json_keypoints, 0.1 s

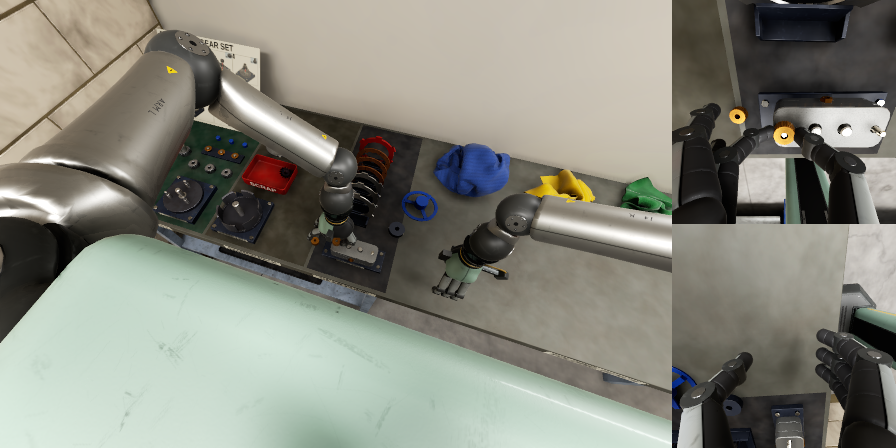R 414 -199 934, 0 0 -100, -100 0 0, 73, tips 0 -46 145, 23 45 147, 0 45 147, -23 45 147. L 418 124 929, 1 0 -100, -8 -100 0, 18, tips 0 19 144, 23 -78 145, 0 -17 146, -23 -78 145. Base. Head 19 62. Camera 117 21 1637, 44 15 -88, 33 -95 0
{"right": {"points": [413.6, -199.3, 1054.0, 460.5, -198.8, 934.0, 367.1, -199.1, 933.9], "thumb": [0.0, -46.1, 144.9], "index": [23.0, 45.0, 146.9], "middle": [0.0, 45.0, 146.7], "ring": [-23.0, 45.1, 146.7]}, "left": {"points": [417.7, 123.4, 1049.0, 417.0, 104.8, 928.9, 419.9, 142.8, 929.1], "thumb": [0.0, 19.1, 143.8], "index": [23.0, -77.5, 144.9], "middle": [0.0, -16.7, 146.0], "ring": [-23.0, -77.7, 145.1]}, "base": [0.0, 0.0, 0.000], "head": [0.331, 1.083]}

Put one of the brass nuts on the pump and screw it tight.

{"right": {"points": [413.6, -199.3, 1053.9, 460.8, -198.9, 933.9, 366.7, -199.2, 933.8], "thumb": [0.0, -46.5, 144.9], "index": [23.0, 45.4, 146.9], "middle": [0.0, 45.4, 146.7], "ring": [-23.0, 45.5, 146.7]}, "left": {"points": [417.7, 124.1, 1049.4, 417.8, 112.8, 929.4, 418.7, 136.0, 929.4], "thumb": [0.0, -9.5, 128.6], "index": [23.0, -77.4, 145.0], "middle": [0.0, 26.7, 117.9], "ring": [-23.0, -78.3, 144.9]}, "base": [0.0, 0.1, 0.000]}
